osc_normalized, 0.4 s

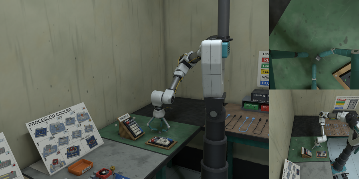R 401 -275 4, 7 -29 -96, -7 95 -29, 39, tips 0 -27 168, 22 13 168, -22 13 168. Base. Camera -156 1266 724, 42 -88 -24, -91 -42 -6

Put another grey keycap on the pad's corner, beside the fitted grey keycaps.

[-0.019, 0.019, -0.035, 0.329, 0.033, -0.296, 0.55, 0.000, 0.000, 0.000, 0.000, 0.000, 0.000, 0.000, 0.000, 0.000, 0.000, 0.000, 0.000]
